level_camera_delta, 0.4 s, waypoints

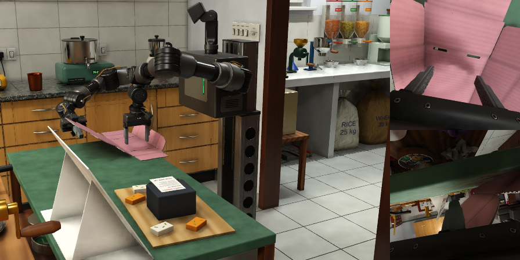R -506 573 2046, 50 34 -79, 84 0 54, 0. L -251 581 2003, -5 100 8, -88 0 -48, 84. Base. Camera 618, 0 26 97, 100 0 0

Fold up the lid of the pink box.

R499501501500500500501 L552506397515501508500 B500500500
